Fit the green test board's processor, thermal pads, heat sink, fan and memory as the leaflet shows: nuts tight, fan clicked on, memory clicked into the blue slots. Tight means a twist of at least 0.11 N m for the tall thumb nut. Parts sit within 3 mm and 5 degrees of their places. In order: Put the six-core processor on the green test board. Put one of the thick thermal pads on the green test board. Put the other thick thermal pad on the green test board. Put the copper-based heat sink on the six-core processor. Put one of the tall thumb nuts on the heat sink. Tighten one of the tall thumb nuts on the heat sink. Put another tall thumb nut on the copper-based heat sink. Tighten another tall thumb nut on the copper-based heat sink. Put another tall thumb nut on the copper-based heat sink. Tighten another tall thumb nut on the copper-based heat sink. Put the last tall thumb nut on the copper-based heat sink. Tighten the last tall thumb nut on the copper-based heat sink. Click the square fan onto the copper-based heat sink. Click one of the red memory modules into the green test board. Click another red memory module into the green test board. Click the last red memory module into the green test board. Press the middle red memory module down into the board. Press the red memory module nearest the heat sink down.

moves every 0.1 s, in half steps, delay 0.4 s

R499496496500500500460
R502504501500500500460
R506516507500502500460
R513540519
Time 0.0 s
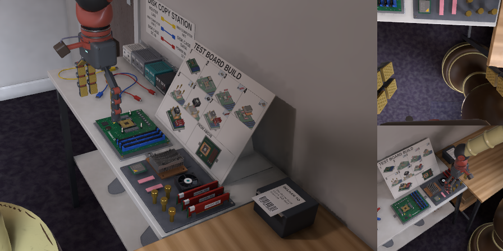C533 R457637475500600500560500420132e432501398

R520564532500504500500
R527584543500504500460
R532594548502504500460
R532598548502504500460
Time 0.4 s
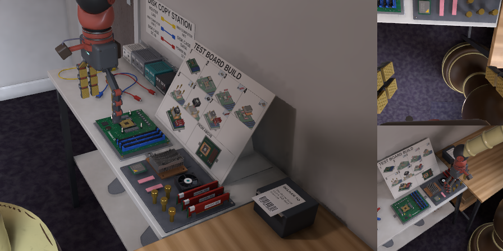C533 R458640476500600500559500419129e433502400

R532598548501504498460
R530594546501504498460
R527588543504504499460
R526580539504504499466
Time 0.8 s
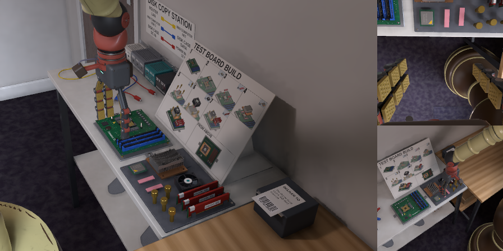C533 R464657486500600499557499418096e439511415

R523574534504504499500
R520568530501504498500
R516564525
R513552519
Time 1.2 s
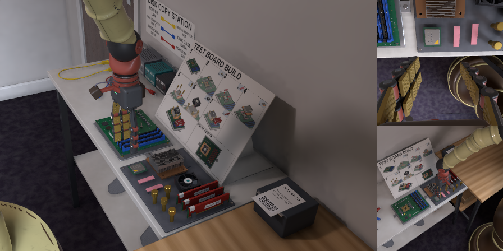C533 R470677495500600499554499416059e446525430

R508536508
R502516501
R499504496
hold
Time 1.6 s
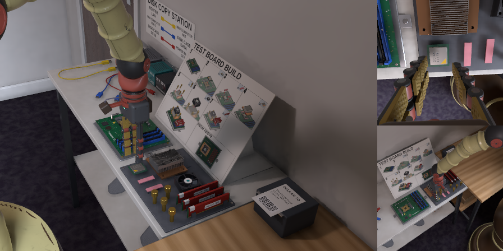C533 R473691501500600498553498415039e450538440

hold
hold
hold
hold
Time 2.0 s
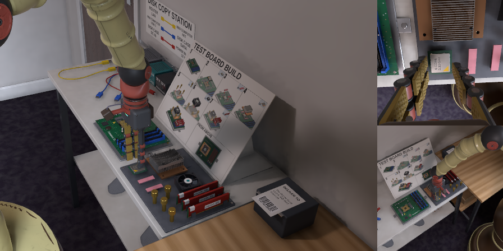C533 R474695502501600499553499415039e451542443

R499492496
hold
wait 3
R501504498
R501512498
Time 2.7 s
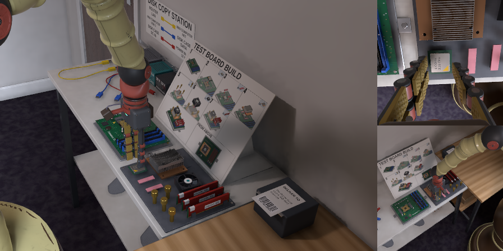C533 R474695502501600499553499415039e451541442

R503522495502502501500
R501524498
R501520496
R497512497
R499504496
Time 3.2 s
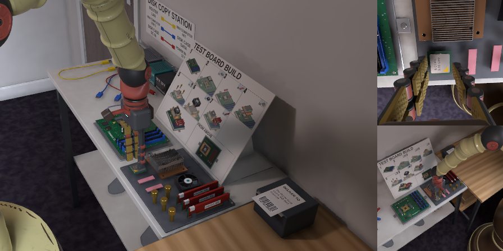C533 R474696502501600499553499415039e451542443

hold
R499502496
R499502496500500500490
R499502496500500500490
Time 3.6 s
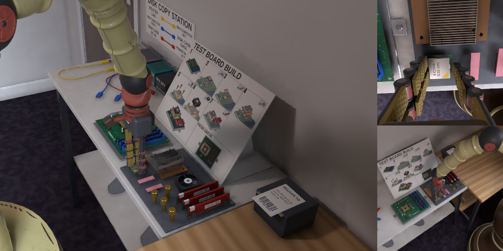C533 R475700502500600500552500415038e452545444

R499502496500500498490
hold
hold
R499504494500500500490
hold
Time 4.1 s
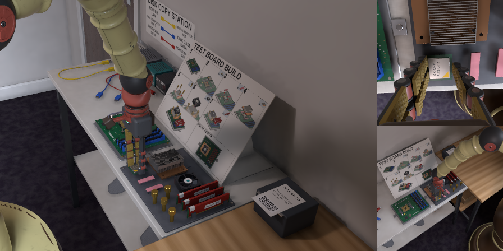C533 R475700502500600501552501415039e453545444

hold
hold
hold
hold
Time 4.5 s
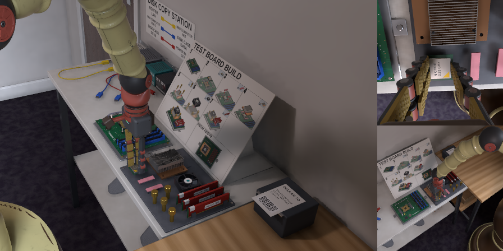C533 R475700502500600501552500415033e452545444

hold
R499500496
R500494498
R497484503500504500500
R495470512500510500500
R487462538500530500500
R481462564500552500500
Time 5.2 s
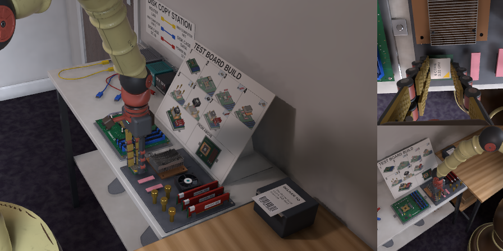C533 R475700502500600500552500415033e452545444

R476472586500568500500
R474482595500574500500
R471490602502580500500
R470490606502586500500
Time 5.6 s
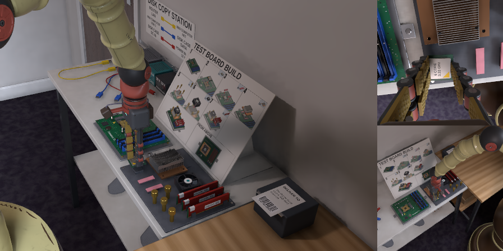C533 R473695507500600500540500408033e451543444

R470490604502586500500
R470490602504584499500
R472494594504576499500
R475498584504570499500
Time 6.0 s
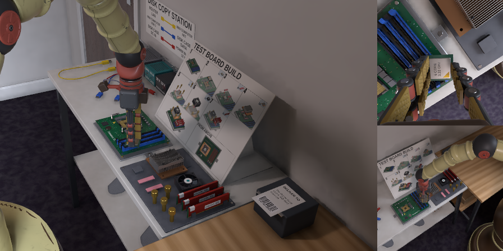C533 R468693527501600499488499401033e447550452

R479504573502562500500
R481510564502554500500
R488516542502536500500
R495516520504518499500
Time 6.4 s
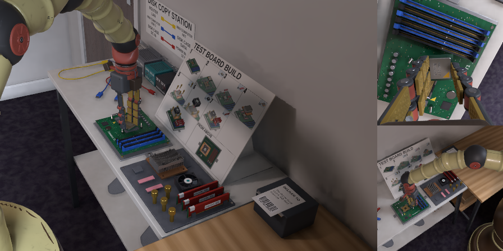C533 R462692547501600499437500422033e443561461

R499510502504506499500
hold
R499496496
hold
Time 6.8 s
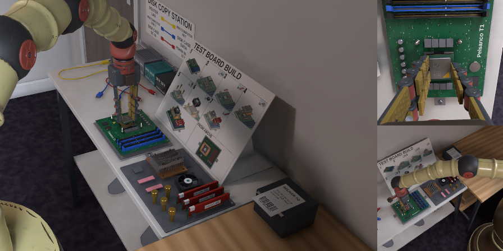C533 R459695559501600499415500447033e441575467

hold
R500498498
R501500498
R501502496
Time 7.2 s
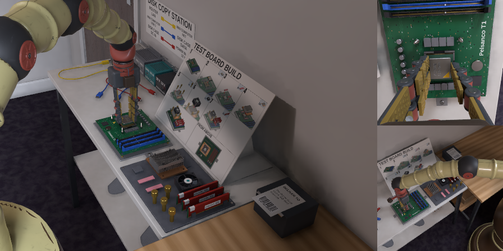C533 R459696559501600500415501448033e441576467

R501502496
R499504496
R499504496
R499502496
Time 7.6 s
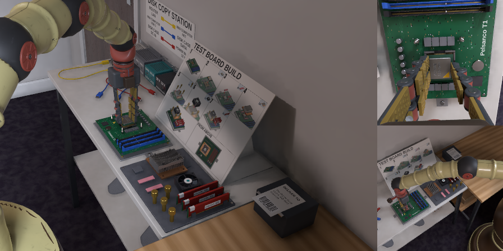C533 R459697560501600500415501448033e441577467

R499496496
hold
hold
hold
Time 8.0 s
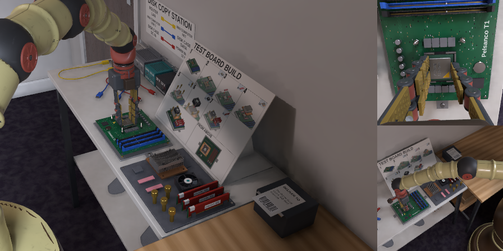C533 R459698560501600500415501448033e441578468

hold
hold
R499496496500500500510
hold
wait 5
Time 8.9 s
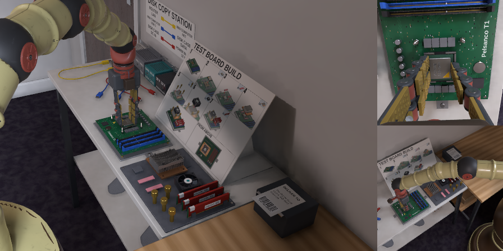C533 R459698560501600500415501448034e441578468

R501488496
R502474491502498500500
R508460473502486501500
R518450446500470502477
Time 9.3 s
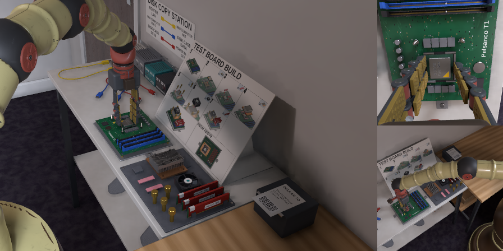C533 R459698560501600500415501448043e441578468

R529456419500456500500
R537470400500446500500
R539486391498440500500
R541494389496438501500
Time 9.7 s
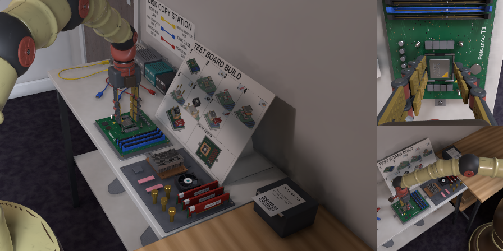C533 R460694557501600501418501443043e441573466

R539496391496436501500
R541496389498436500500
R541494389498438500500
R540494387498438500500
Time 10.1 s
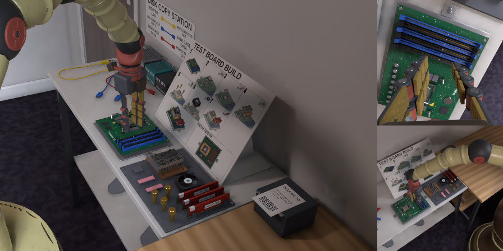C533 R467689537500600502445502416033e445556457

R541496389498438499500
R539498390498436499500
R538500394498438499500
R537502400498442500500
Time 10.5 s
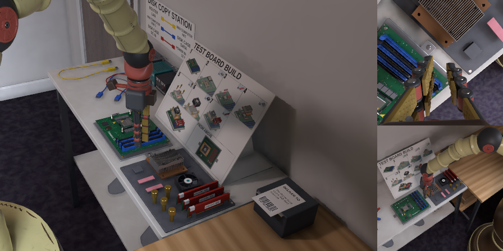C533 R475689516500600501486501401020e450545447

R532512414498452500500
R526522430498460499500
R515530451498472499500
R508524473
